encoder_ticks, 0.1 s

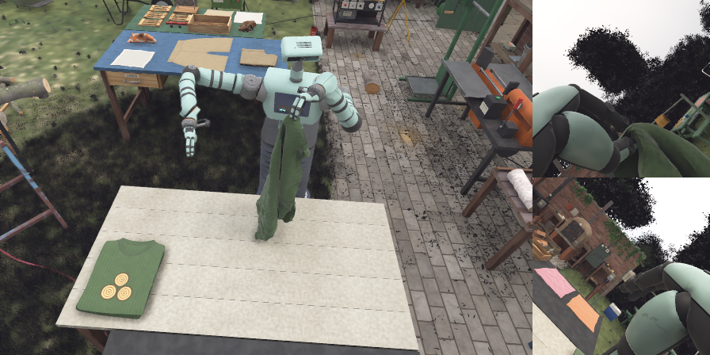R joints 79 98 -74 104 -117 16 -146, 583 -368 391, 57 16 -80, 77 22 60, 81, tips 13 -11 103, 18 88 105, 3 89 106. L joints 100 34 -23 74 60 -77 49, 629 50 689, 71 -28 -64, -60 24 -77, 0, tips 15 -38 102, 18 -51 106, 2 -48 104. Torso joints 292. Base. Camera 1564 105 1372, -68 -10 -73, -19 98 4
2943,3164,1212,3236,714,2230,387,81,13,-11,103,18,88,105,3,89,106,3187,2434,1783,2895,2733,1168,2603,0,15,-38,102,18,-51,106,2,-48,104,292,0,0,2048

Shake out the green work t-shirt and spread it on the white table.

2901,3143,1233,3224,681,2225,410,81,12,-10,104,18,89,104,3,89,106,3160,2425,1787,2897,2718,1182,2596,0,19,-68,81,16,-23,91,4,-38,99,311,0,0,2048
